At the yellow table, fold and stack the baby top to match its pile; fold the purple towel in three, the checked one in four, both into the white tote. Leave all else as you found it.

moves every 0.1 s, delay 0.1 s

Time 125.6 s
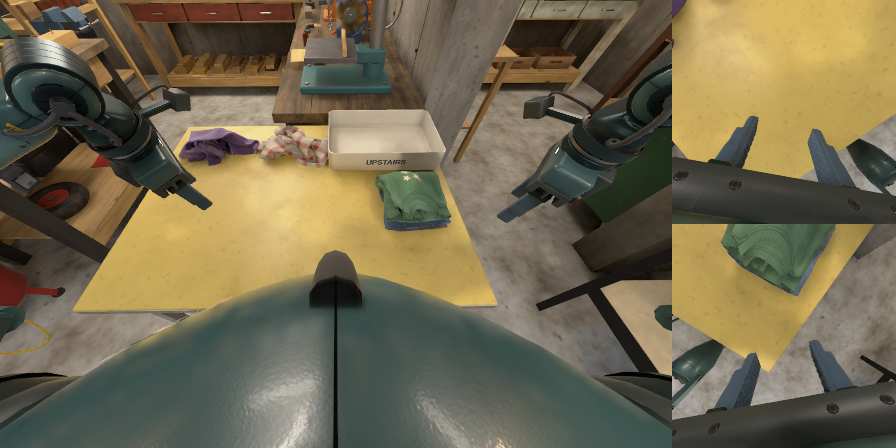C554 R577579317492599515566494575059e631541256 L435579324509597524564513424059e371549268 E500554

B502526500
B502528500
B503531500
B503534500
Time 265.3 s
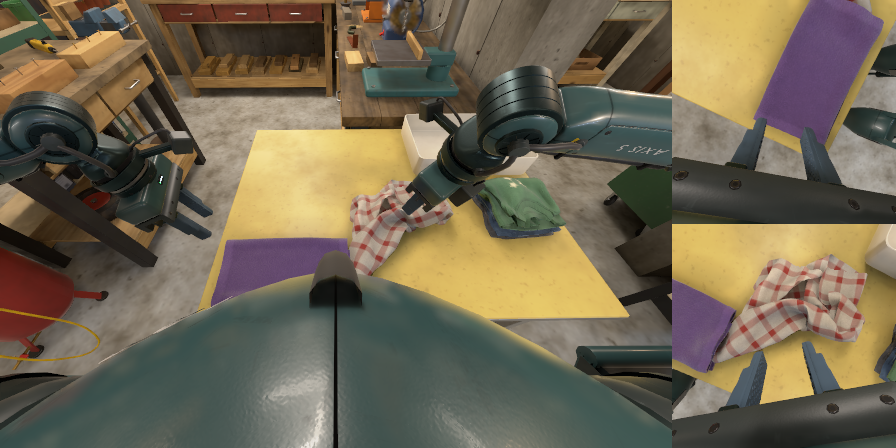C554 R537581321490594533579487560043e616534287 L440587314529595511527503404041e368541257 E500554

R512499514506514505500 L512493522504494499500
R512499514506514505500 L512494522504494499500
R512498514506514505500 L513495522504494499500
R511498514506514505500 L514496523504494499503
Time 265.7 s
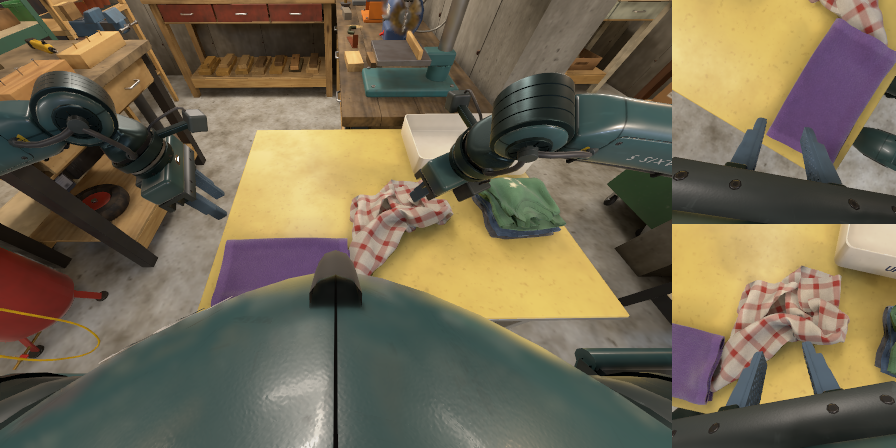C554 R543580328491589544592490538043e620536282 L446584324529594519536508407041e372542268 E500554

R511499514506515505500 L515496524504494499500
R511499513506514505500 L516497524503494499500
R511499513506514505500 L517497525503494499500
R510499513506514505500 L518498525504494499500
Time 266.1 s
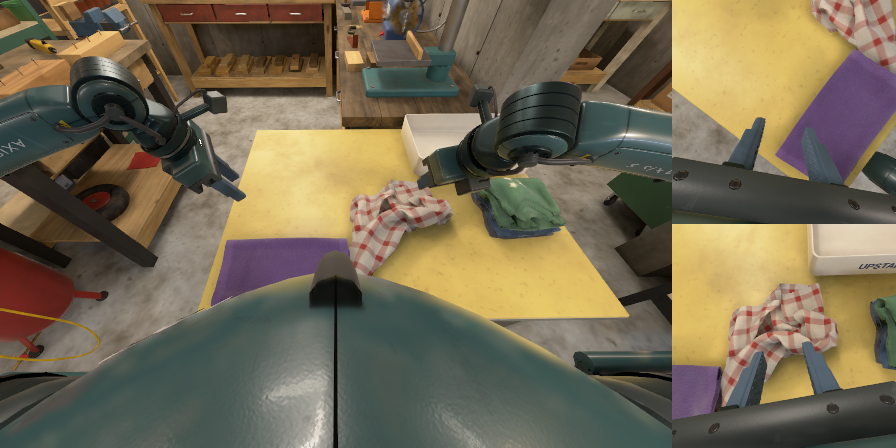C554 R548579334495584554598495517043e622537280 L453582335528592526545511411044e377544278 E500554

R507499510504511504500e502498499 L514499519503495499500
R505499507503507503500 L509500512502497499500
L504500506
hold
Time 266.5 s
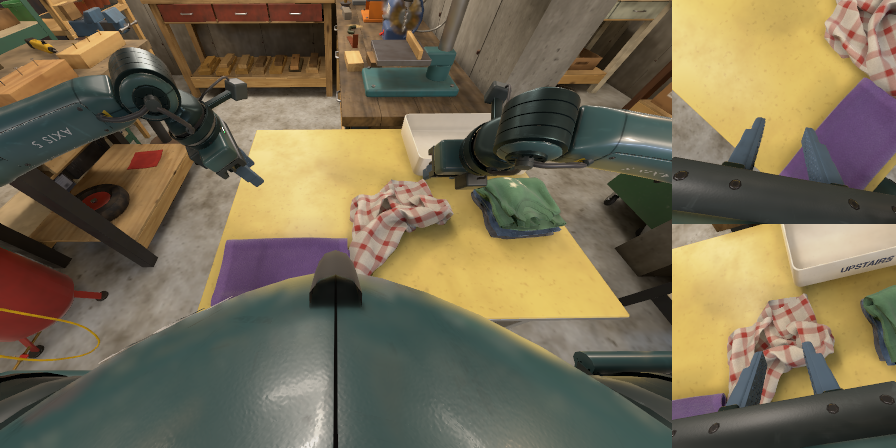C554 R550579338498581559600500503043e622537280 L458582342528591531550514415044e381545283 E500554

L500500500
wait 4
L500500499
hold
hold
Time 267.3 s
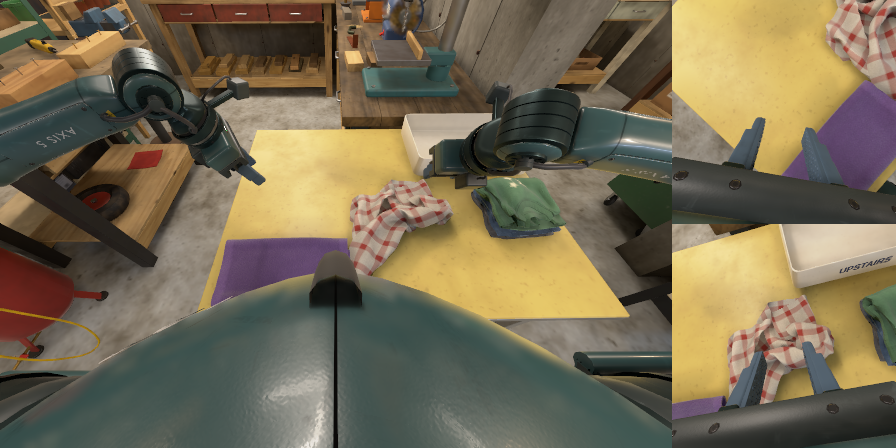C554 R551579338499581559600500502043e622537280 L458582342528591532550514415044e381545283 E500554

hold
R499504505499499500500
R498509511497498500500
R496517518495496499500
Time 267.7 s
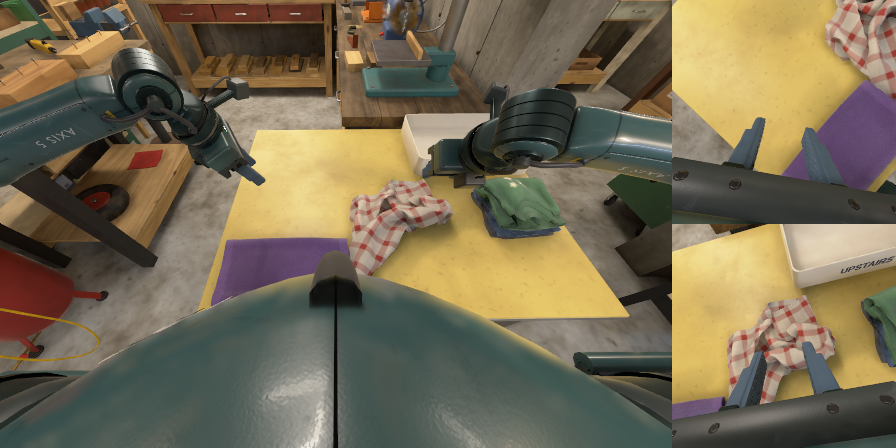C554 R550580340498582558600500503043e622537280 L458582342528591532550514415044e381545283 E500554

R494522524494495499500
R493524527494494499500
R494524527494494499500
R494524527494494499500
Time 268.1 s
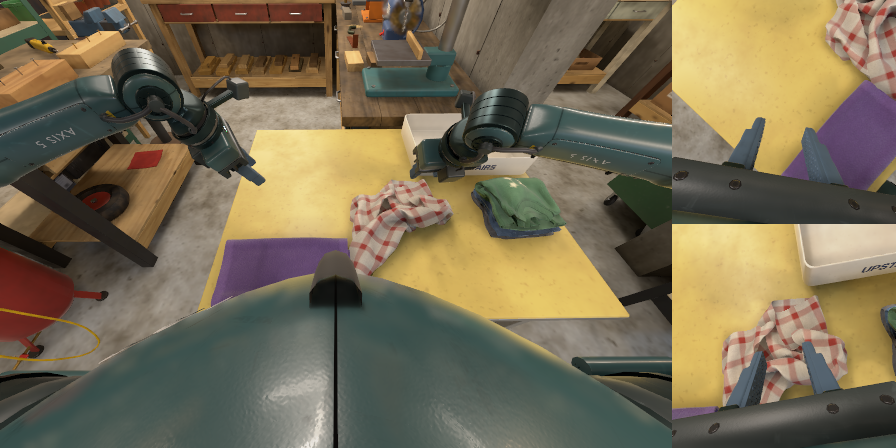C554 R547591352495587549599499512043e616541288 L458582342528591532550514415044e381545283 E500554

R494524527494494499500
R494524527494494500500
R494522525494494500500
R496517519495495499500
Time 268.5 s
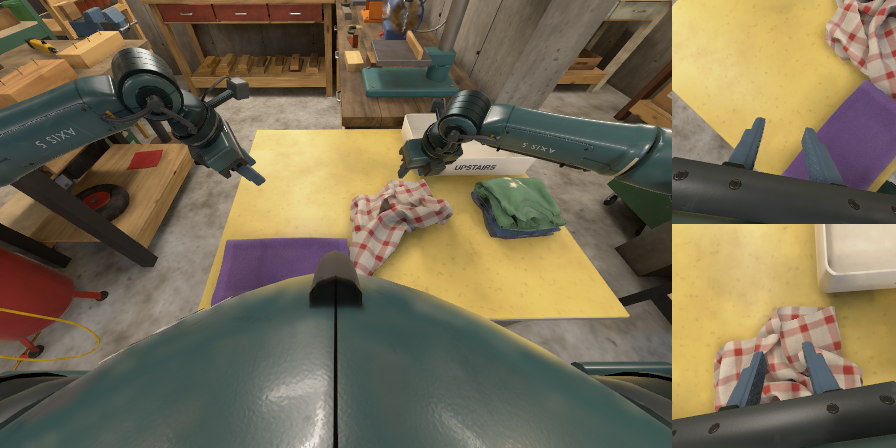C554 R545600362492591540598500520043e610544293 L458582342528591532550514415044e381545283 E500554

R498511513497497499500
R499506507
hold
hold
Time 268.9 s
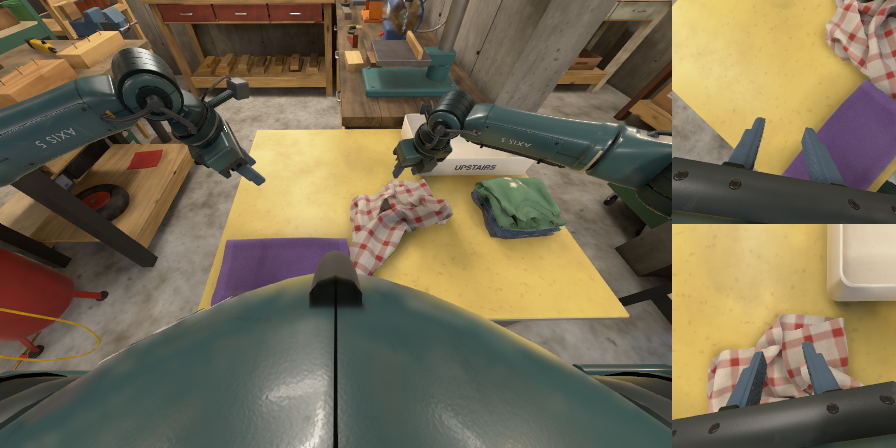C554 R544604367491593536597500524043e605546298 L458582342528591532550514415044e381545283 E500554

hold
R503507503
R506516508500500500491
R509526512
R510531514500500500493e494509503
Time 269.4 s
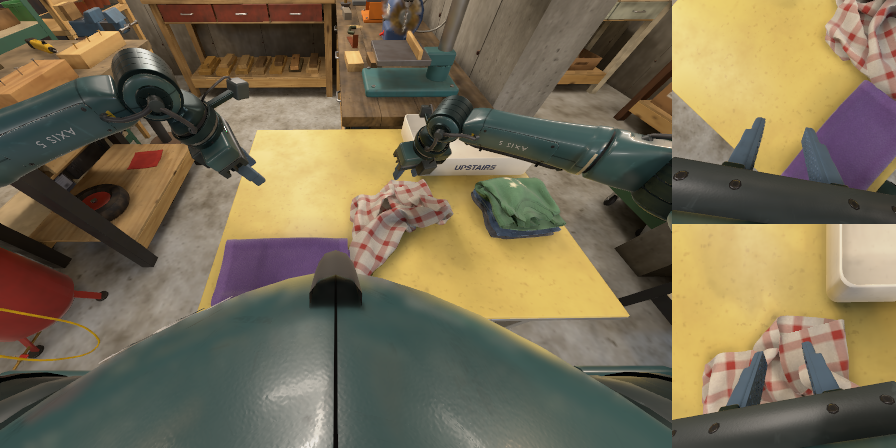C554 R545608369491593536597500524038e605547298 L458582342528591532550514415044e381545283 E500554

R507529510
R503522505
R501518501
R501513500
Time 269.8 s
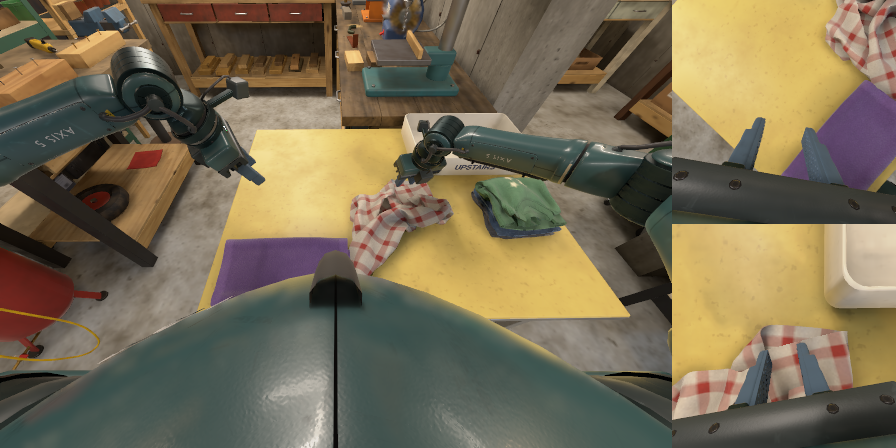C554 R548619373491593536597500524031e602551299 L458581342528591532550514415044e381545283 E500554

R500508500
R500504500
hold
hold
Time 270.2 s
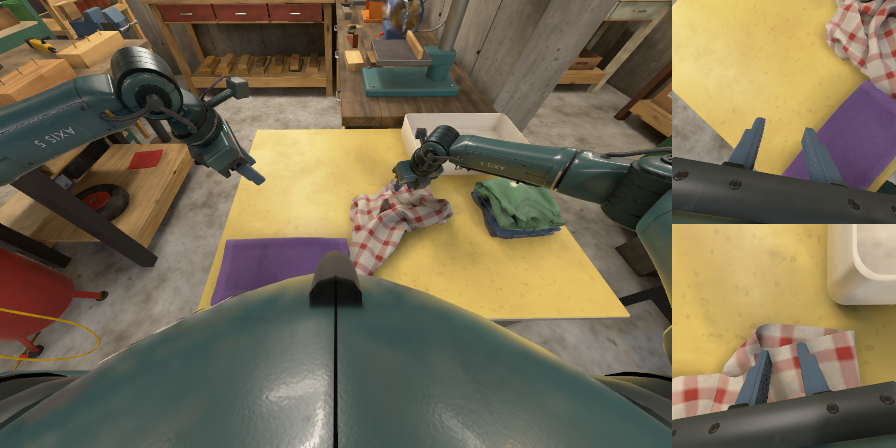C554 R548623373491593536597500524031e601553299 L458581342528591532550514415044e381545283 E500554

R500501500500500500490
R500501500500500500490
hold
R501502500500500500503
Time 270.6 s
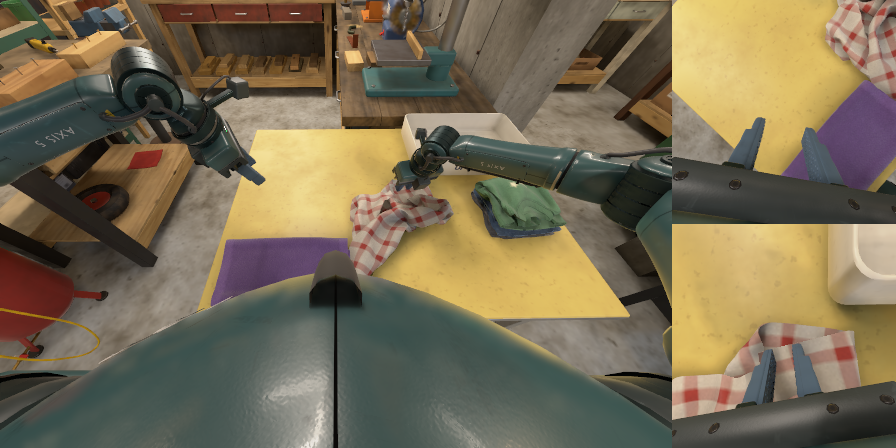C554 R548623373491593536597500524021e601553299 L458581342528591532550514415044e381545283 E500554

R501502500500500500496
hold
hold
hold
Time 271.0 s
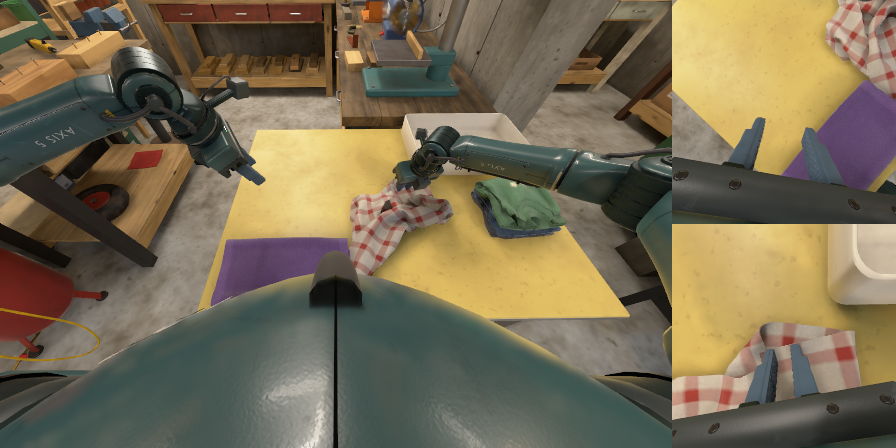C554 R548623373490593537597501524017e601553299 L458581342528591532550514415044e381545283 E500554

R500501500500500499492
R500501500500500499492
R500502500500500500495
R501501500
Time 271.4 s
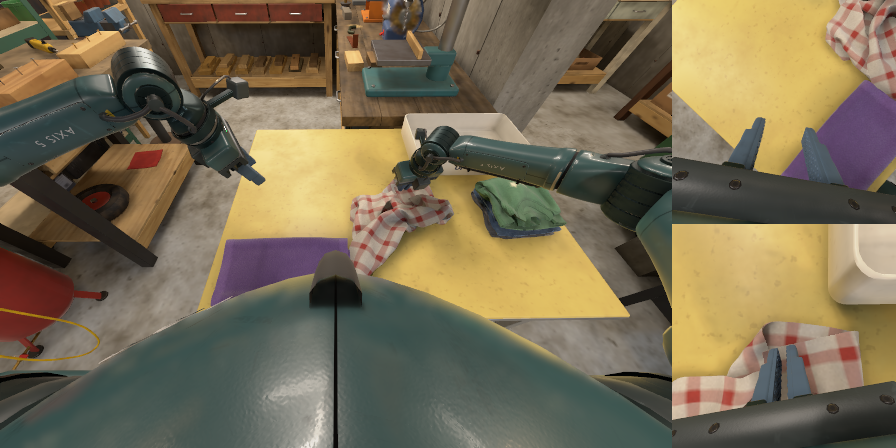C554 R548623373491593537597500524004e601553299 L458581342528591532550514415044e381545283 E500554

hold
hold
R500501500
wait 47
R500494500
R500486500499500500514
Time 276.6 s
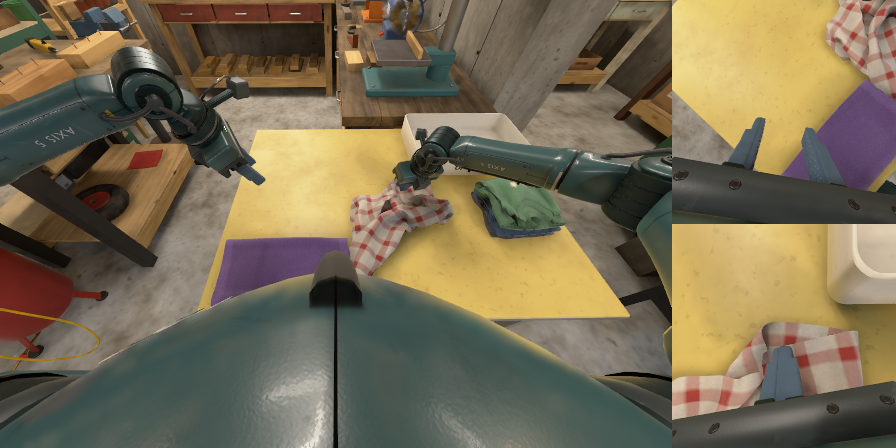C554 R548623373491593537597500524000e602553299 L458581342528591532550514415044e381545283 E500554

R499484498496500501500
R498487494493499501524
R497491489492499502500
R495493485492500502512
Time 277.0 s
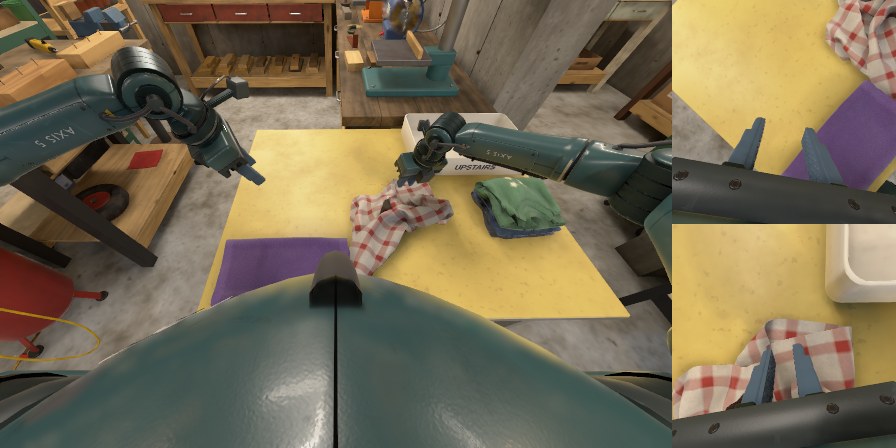C554 R547617371489595530597503525027e602551299 L458581342528591532550514415044e381545283 E500554

R496497486494500501500
R497499490496500501500
R499500494
hold
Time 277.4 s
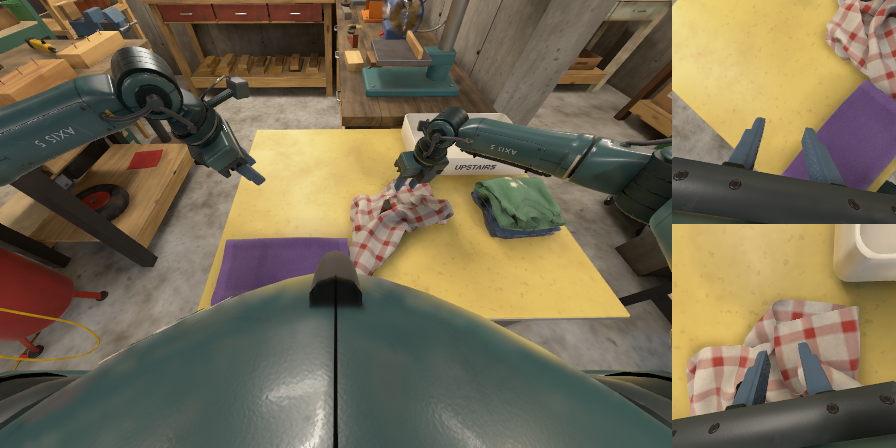C554 R546616366487597522597507524034e603550299 L458581342528591532550514415044e381545283 E500554

hold
hold
R499506492500500500495
R497511486500500500493
R498515488
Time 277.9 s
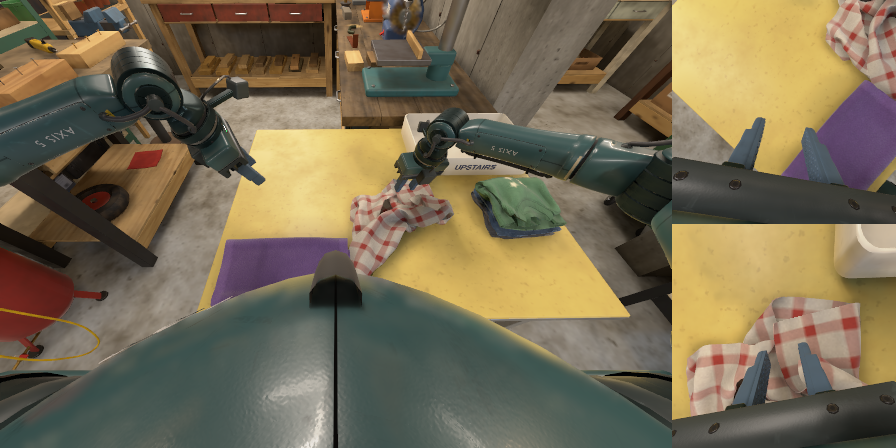C554 R546617364487597522597507524030e604550298 L458581342528591532550514415044e381545283 E500554

R499516494
R500513498
R499507499
hold
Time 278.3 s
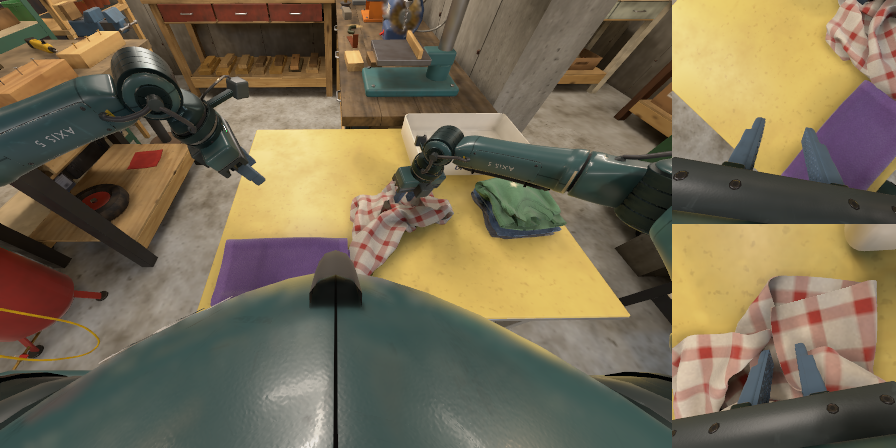C554 R545623361487597522597507524027e604553297 L458581342528591532550514415044e381545283 E500554

R500502500
hold
hold
R501502500499500500490
R503502501499500500490
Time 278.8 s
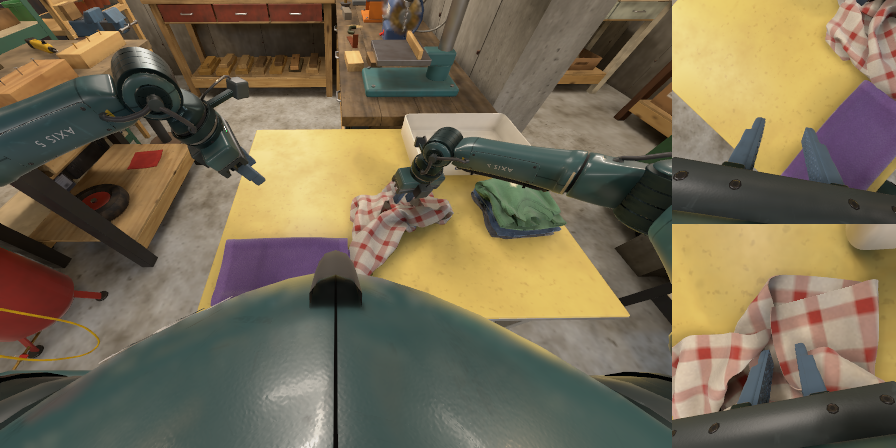C554 R545624361488597522597507524027e604553297 L458581342528591532550514415044e381545283 E500554

R504501501500500500490
R504501501500500500491
R506501501500500500493
R506501501
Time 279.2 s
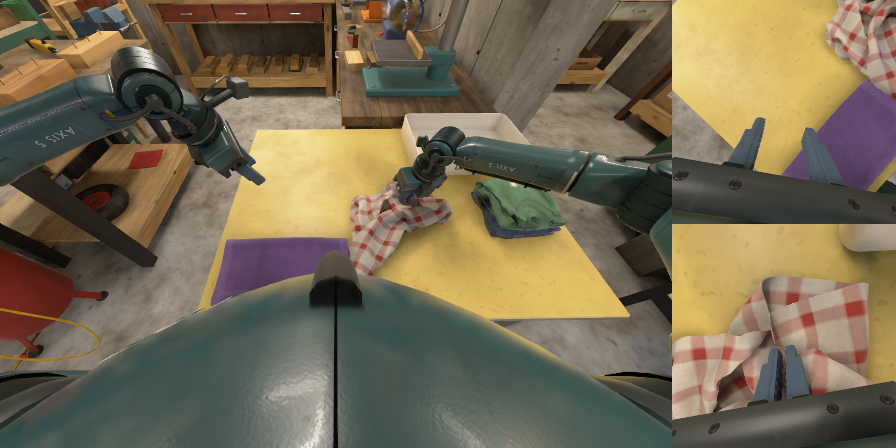C554 R547624362488597522597507524005e604553297 L458581342528591532550514415044e381545283 E500554

R504501501500500501495
hold
hold
hold
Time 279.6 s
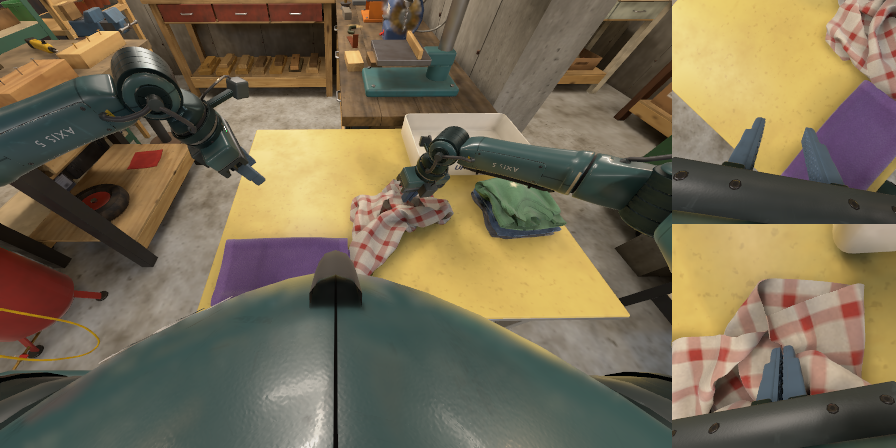C554 R548624362487597522597507524002e605553296 L458581342528591532550514415044e381545283 E500554

hold
R500497501
R500492501
R500483502
R500476502
R500472502501500500500
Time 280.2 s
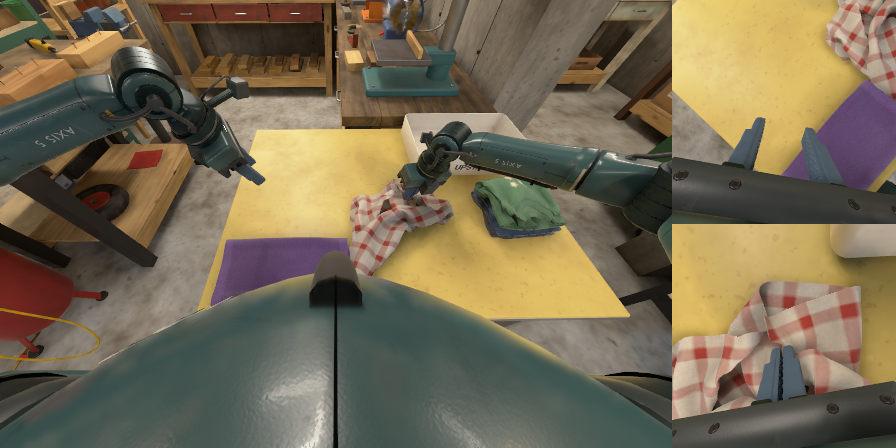C554 R548618362487597522597507524002e606550296 L458581342528591532550514415044e381545283 E500554

R499468501502501501500
R497465500504501501500e507482497
R496463499505501502500e507484496
R495460498505502502500e508486494
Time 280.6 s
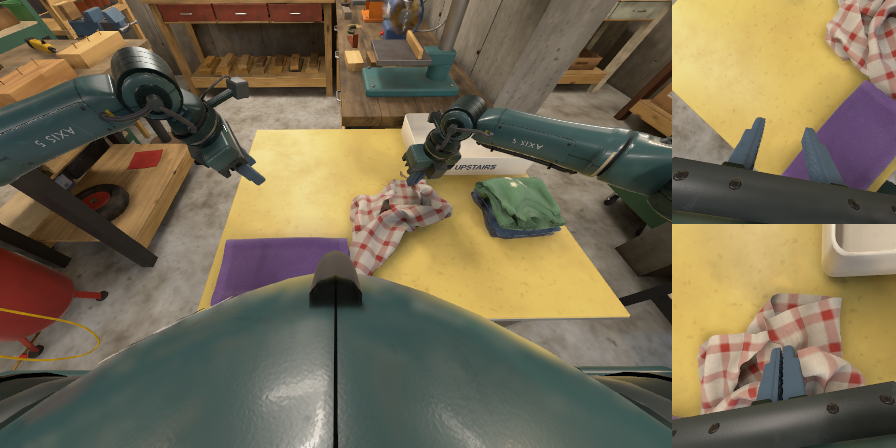C554 R547604362486595527597507524002e609544294 L458581342528591532550514415044e381545283 E500554

R494459497505502502500e507485495
R492458496506501502500
R492458496506501503500
R492458496505501505500
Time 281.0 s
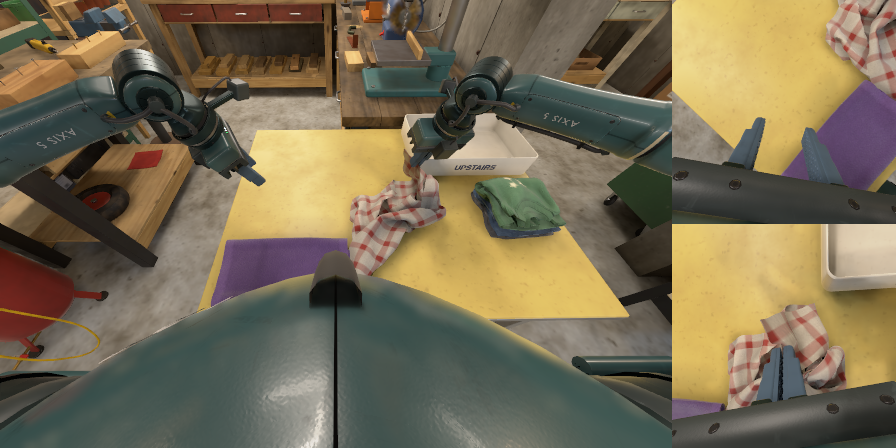C554 R545589361484593534597508522002e611539293 L458582342528591532550514415044e381545283 E500554

R491460495505501507500
R490461495505500510500
R488460494505500512500
R487460494505500513500
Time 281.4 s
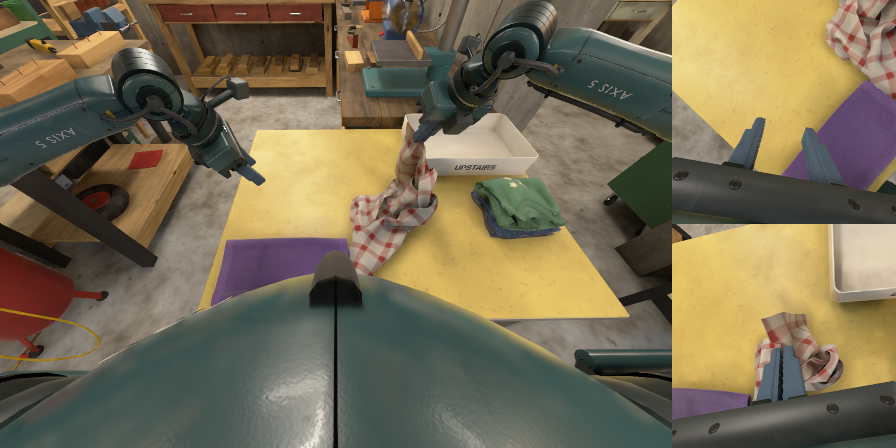C554 R541571358475588541596517522002e614535290 L458582342528591532550514415044e381545283 E500554

R486461494504499512500
R486461493504499512500e506493493
R485461493505499513500e505491493
R484460492505499513500 L500500500
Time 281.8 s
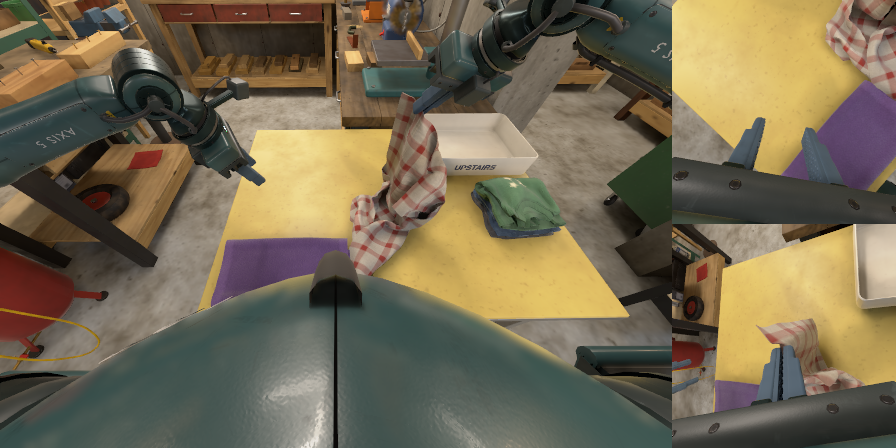C554 R535551355457577547590535525002e617531286 L458582342528591532550514415044e381545283 E500554

R484462491505499513500
R484461491505499513500
R484463491504499512500
R486471492503500509500
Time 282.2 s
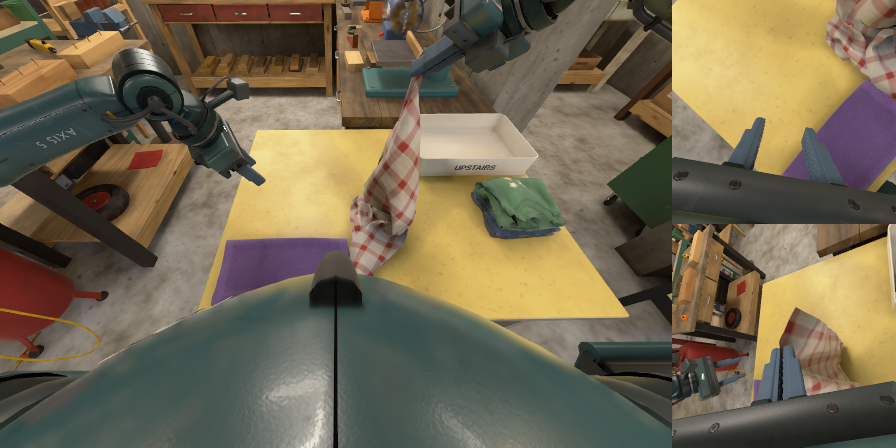C554 R529536351445565552583548529002e618530285 L458582342528591532550514415044e381545283 E500554

R491481495503500506500
R496490498502500504500
hold
hold
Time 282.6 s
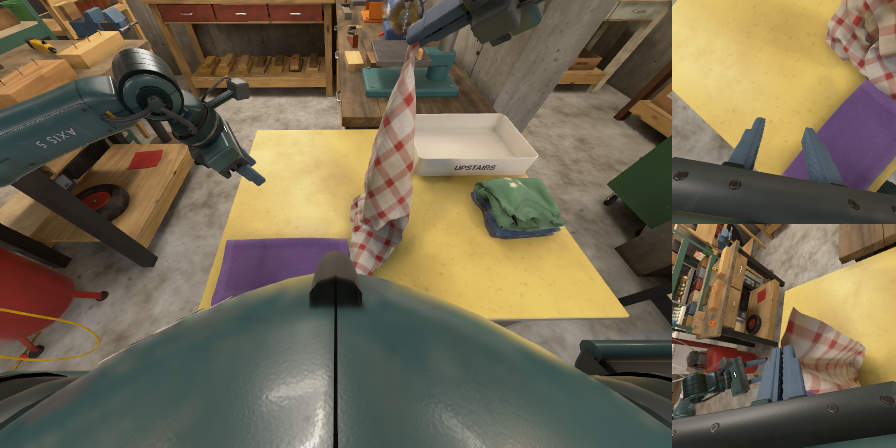C554 R525527349438557554578555531002e618528285 L458582342528591532550514415044e381545283 E500554

hold
hold
R500500500
hold
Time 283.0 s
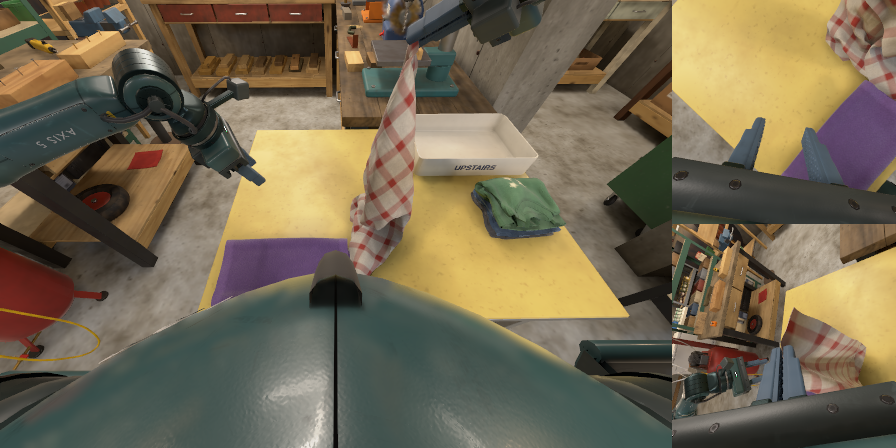C554 R525527349438557554578555531002e618529285 L458582342528591532550514415044e381545283 E500554

hold
hold
hold
hold
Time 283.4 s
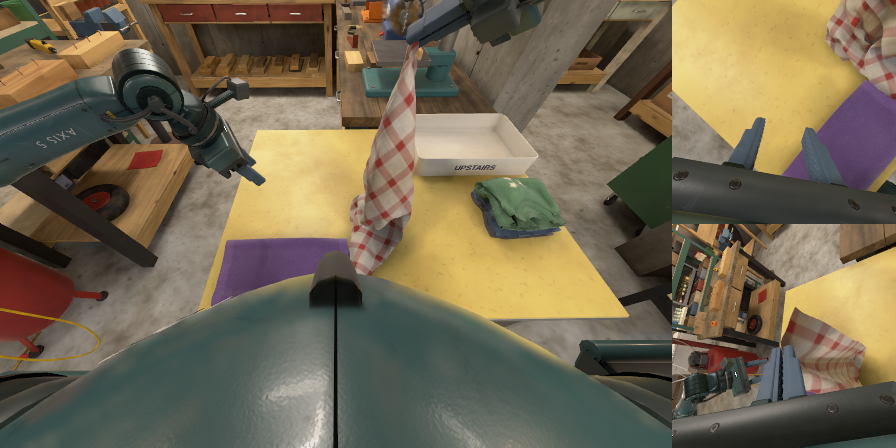C554 R525527349438557554578555531002e618529285 L458582342528591532550514415044e381545283 E500554

hold
hold
hold
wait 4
L504501498501501497500
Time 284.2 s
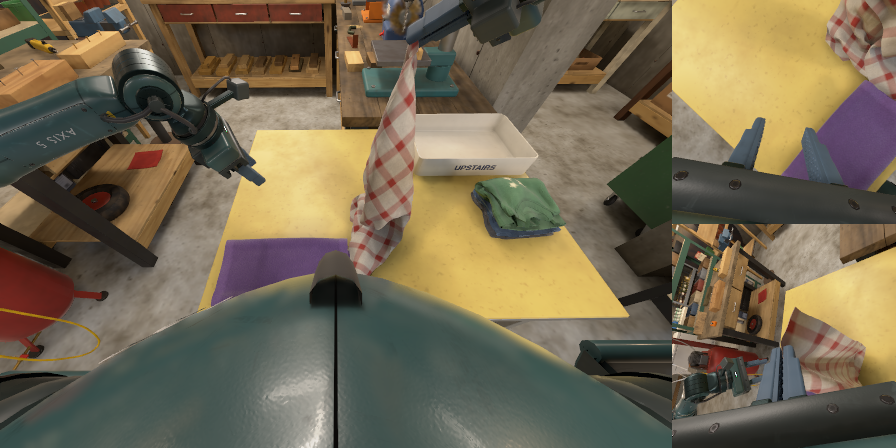C554 R525527349438557554578555531002e618529285 L458582342528591532550514415044e381545283 E500554

L509503495501503494500
L515507491502505490500
L520509488503507487500
L523509486503508486500
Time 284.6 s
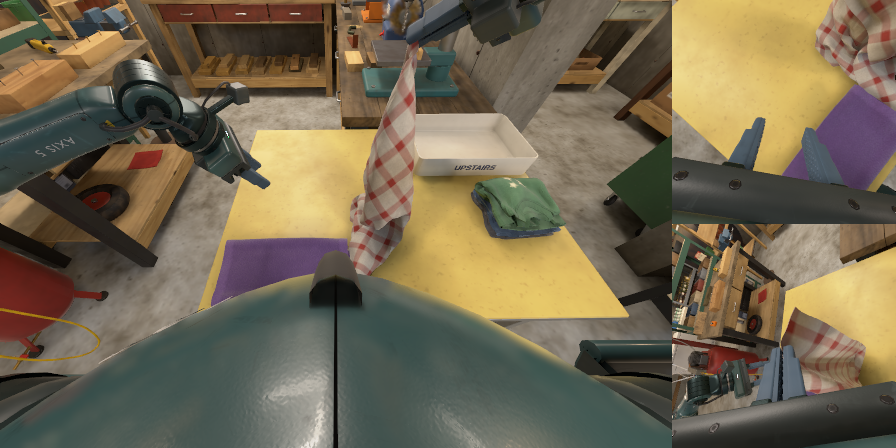C554 R525527349438557554578555531002e618529285 L462583340537587532548512413044e379547281 E500554

L524508486503508485500
L523508486504508485500
L522508486504508485500e495508489
L522508486503508485500
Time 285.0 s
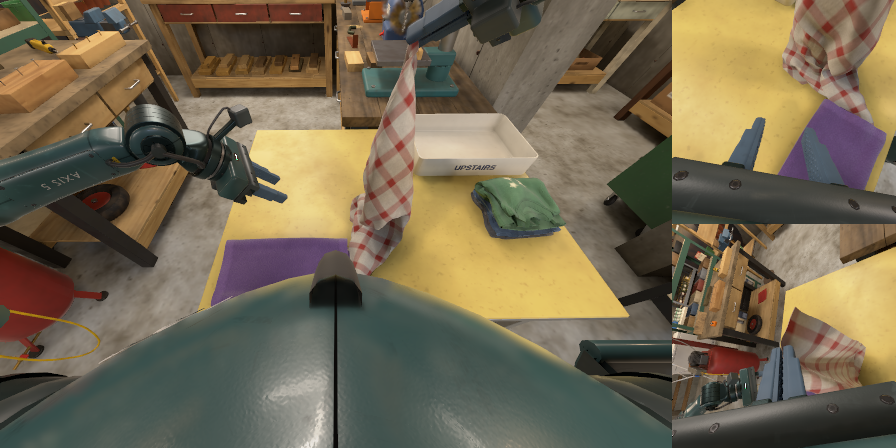C554 R525527349438557554578555531002e618529285 L472587334558575530539507408044e377552276 E500554

L522508486503507485500
L523508486503508485500
L522508485503508485500
L521508486503508485500
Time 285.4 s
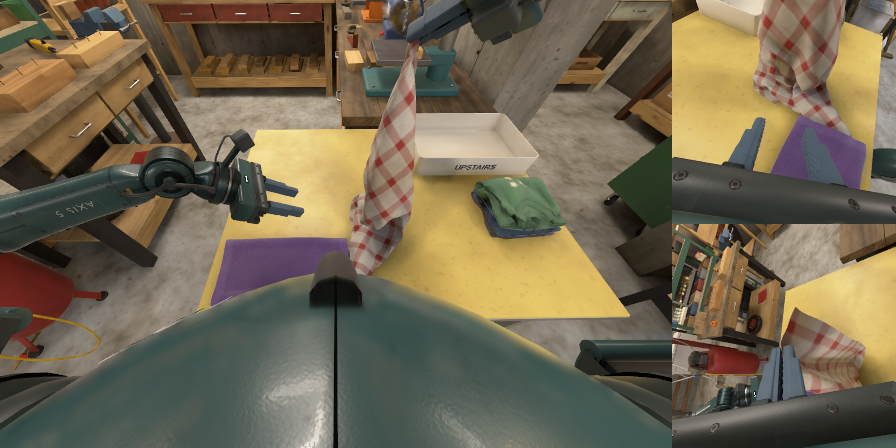C554 R525527349438557554578555531002e618528285 L482590328577559525529504404044e376557272 E500554

L520507486503507486500
L515505489503505489500
L510504493502504493500
L505502497501502496500
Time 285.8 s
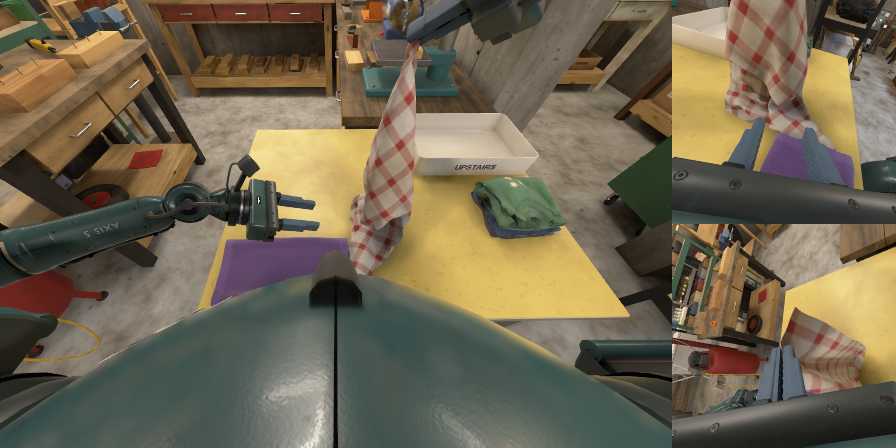C554 R525527349438557554578555531002e618528285 L490593322589540519520503402044e378564270 E500554

hold
hold
L501499507500501500500
L502499516
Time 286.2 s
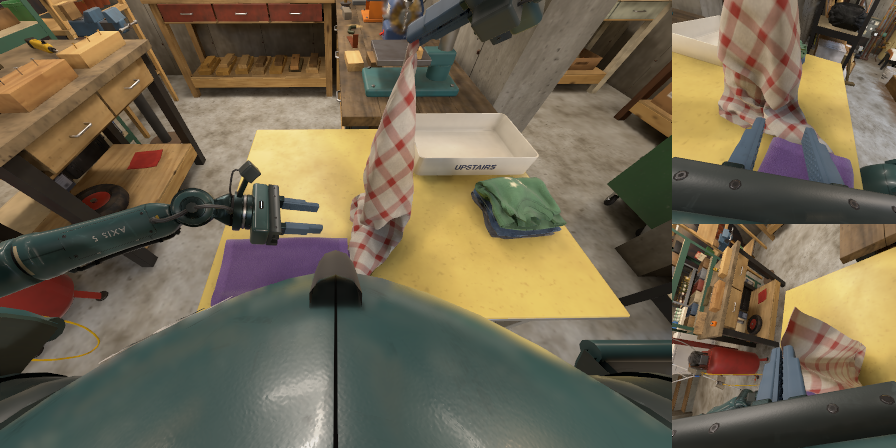C554 R525527349438557554578555531002e618528285 L491594322591537518518503402044e379566269 E500554

L504499528501502499500
L504499537501503498500
L504498541501504497500
L505497541501504497500
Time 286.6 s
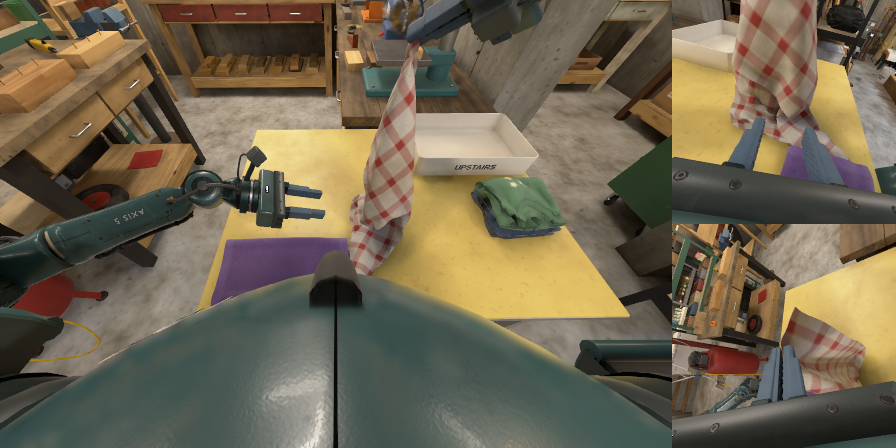C554 R525527349438557554578555531002e618528285 L493593335593535514514504401044e387572278 E500554

L505497541501503497500
L504498542501503498500
L504499542501503498500
L504498540500502498500
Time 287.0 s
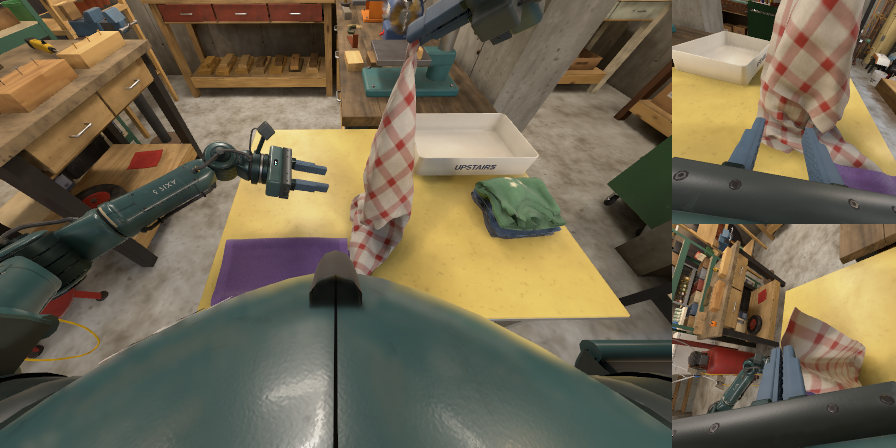C554 R525527349438557554578555531002e618528285 L495592351595531510509504400044e396575286 E500554

L504498531500502498500
L502499521
L501501510
L500500503
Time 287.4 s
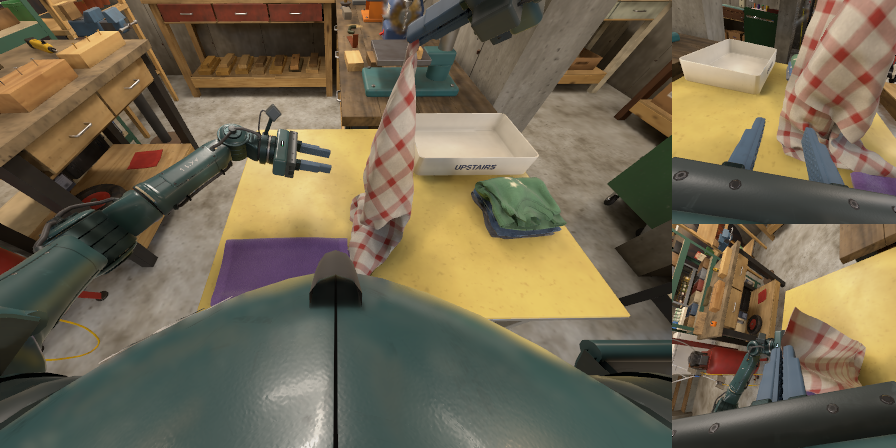C554 R525527349438557554578555531002e617528285 L496591364596528506505504400044e407575294 E500554

hold
hold
R496496498500498501500
R491491495501497502500
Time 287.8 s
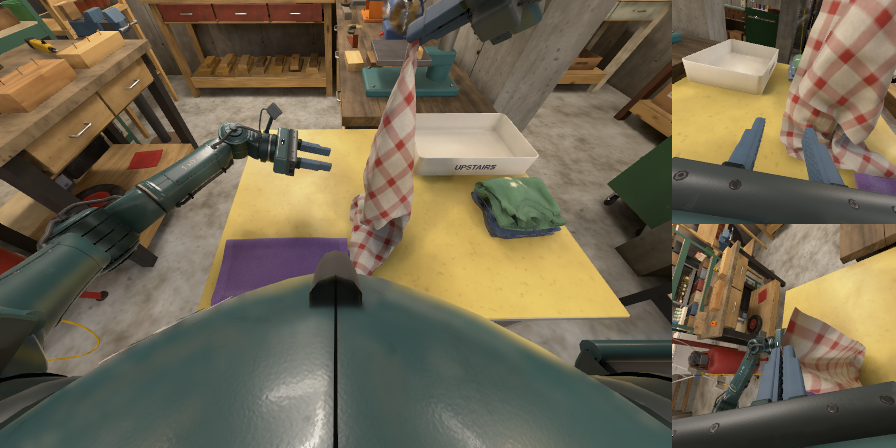C554 R524526348437557553577555532002e617528285 L496591365596528507506505400044e408575295 E500554

R484484491501496504500
R478479487501494506500
R476477487502493506500
R478478487502493506500e492492507
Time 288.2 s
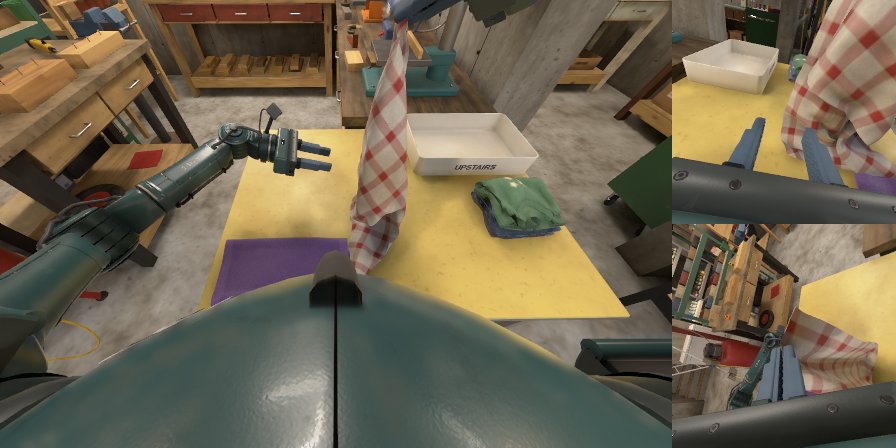C554 R517519344431552550571559537002e615527288 L497591365596528507506505400044e408575295 E500554

R483482490502495505500
R488488493501496503500
hold
R499499500
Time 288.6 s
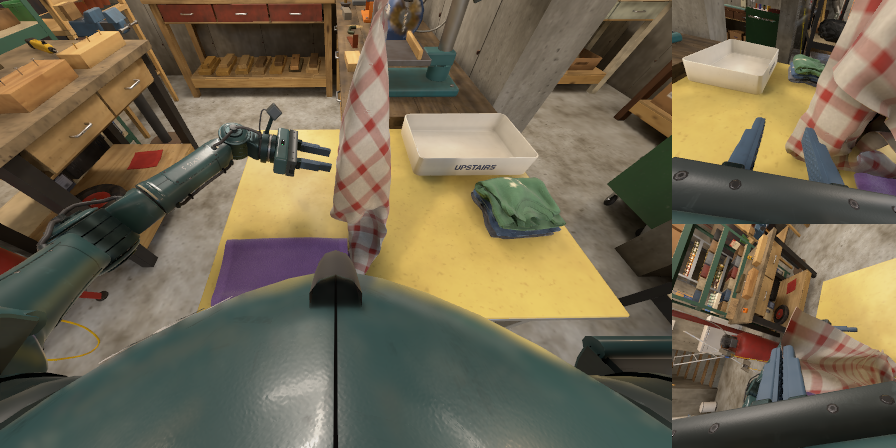C554 R510513340424547545565562544002e612525290 L496591365596528507506505400044e408575294 E500554

R500500500500500501500
hold
hold
hold
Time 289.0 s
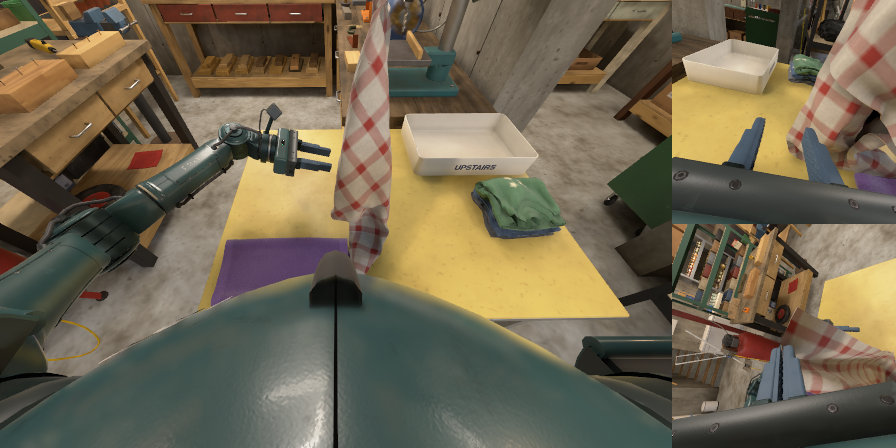C554 R510513340424547545564563544002e613525290 L496591365596528507506505400044e408575295 E500554

hold
hold
hold
hold
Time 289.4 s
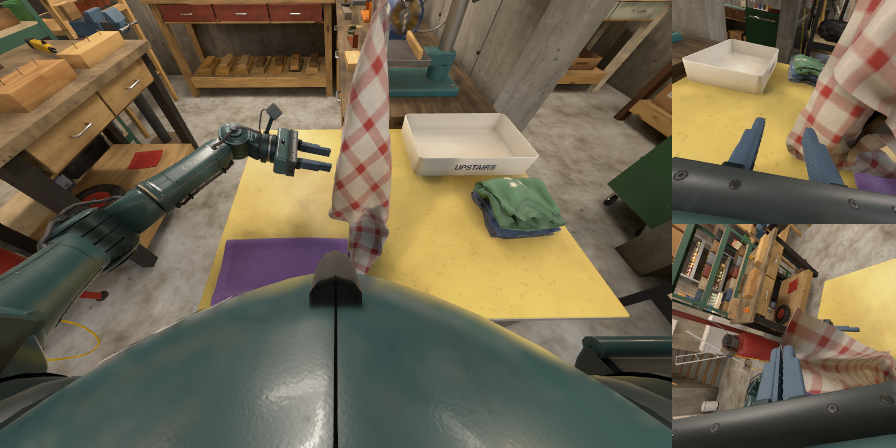C554 R510513340424547545564563544002e613525290 L496591365596528507506505400044e408575295 E500554

hold
hold
hold
hold
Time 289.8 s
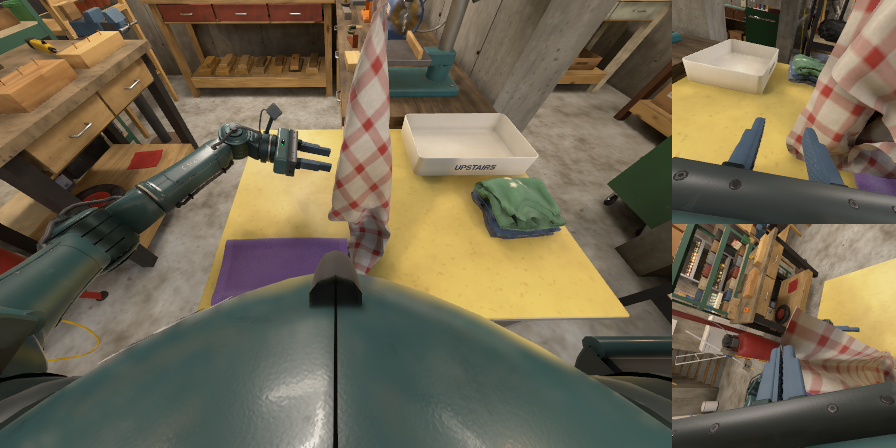C554 R510513340424547545564563544002e613525290 L496591365596528507506505400044e408575295 E500554

hold
hold
hold
hold
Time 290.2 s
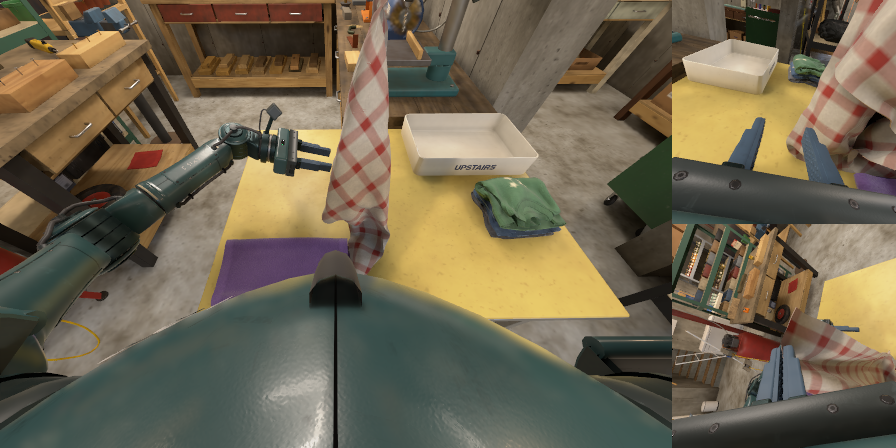C554 R510513340424547545564563544002e613525290 L496591365596528507506505400044e408575295 E500554

hold
hold
hold
hold
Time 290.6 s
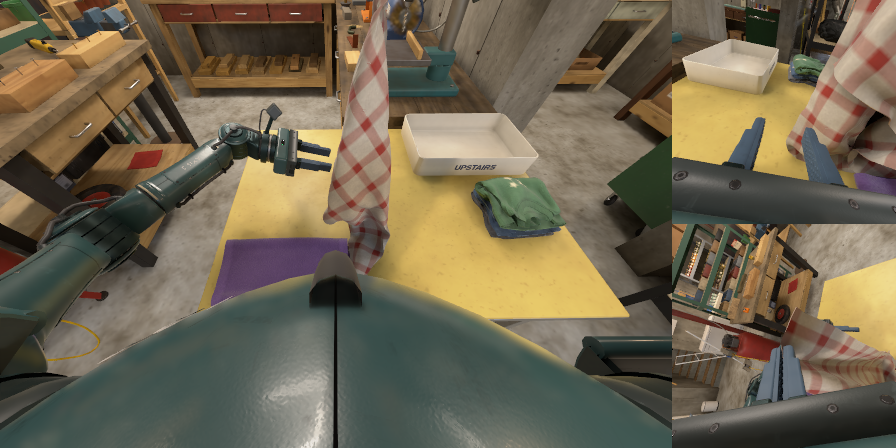C554 R510513340424547545564563544002e613525290 L496591365596528507506505400044e408575295 E500554

hold
hold
hold
hold
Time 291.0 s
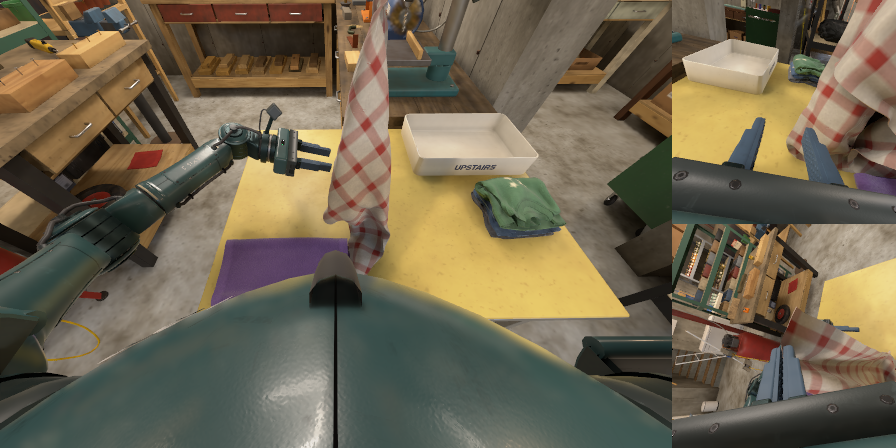C554 R510513340424547545564563544002e613525290 L496591365596528507506505400044e408575295 E500554

hold
hold
hold
hold
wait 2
